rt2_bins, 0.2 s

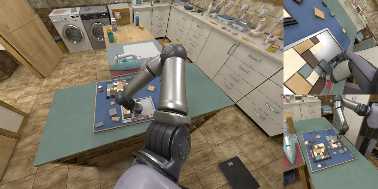R 299 -305 40, 14 14 -98, -68 -70 -20, 19, tips 13 17 104, 13 62 105, 6 37 62, -8 34 55. Base. Head -57 52. Camera 90 -66 634, 34 -51 -79, -84 -55 0

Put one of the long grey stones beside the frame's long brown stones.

0 133 132 128 128 128 128 193 128 128 128 128 128 128 128 128 128 128 128 128 128 128 128 128 128
